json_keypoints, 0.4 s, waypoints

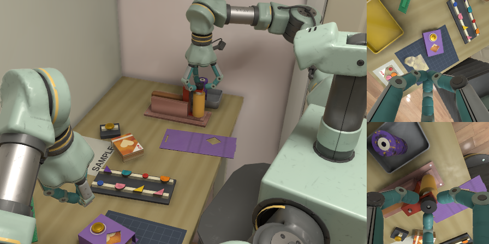R 480 -376 116, 0 0 -100, -69 72 1, 33, tips 0 -24 132, 21 12 133, -21 13 132. L 382 256 235, 7 -25 -97, 26 -93 26, 0, tips 0 7 146, 6 -5 147, -7 -4 147. Base. Camera -25 615 744, 41 -72 -56, -86 -50 2
{"right": {"points": [481.0, -376.6, 235.7, 498.8, -395.2, 115.5, 462.0, -356.8, 115.9], "thumb": [0.0, -24.3, 132.4], "index": [21.4, 12.1, 132.6], "middle": [-21.4, 12.7, 132.1]}, "left": {"points": [373.8, 285.7, 351.2, 384.4, 246.4, 237.8, 379.2, 265.0, 232.6], "thumb": [0.0, 6.9, 146.2], "index": [6.2, -4.5, 146.6], "middle": [-7.0, -4.3, 146.8]}, "base": [0.0, 0.0, 0.000]}

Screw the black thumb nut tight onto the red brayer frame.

{"right": {"points": [480.4, -376.1, 235.6, 500.3, -393.1, 115.5, 460.1, -358.0, 115.8], "thumb": [0.0, -25.2, 132.5], "index": [21.4, 12.2, 132.6], "middle": [-21.5, 12.7, 132.0]}, "left": {"points": [373.4, 285.5, 351.4, 384.0, 246.2, 238.0, 378.9, 264.8, 232.9], "thumb": [0.0, 2.6, 144.7], "index": [1.0, -1.6, 144.2], "middle": [-3.2, -2.0, 144.3]}, "base": [-0.3, 0.1, 0.000]}
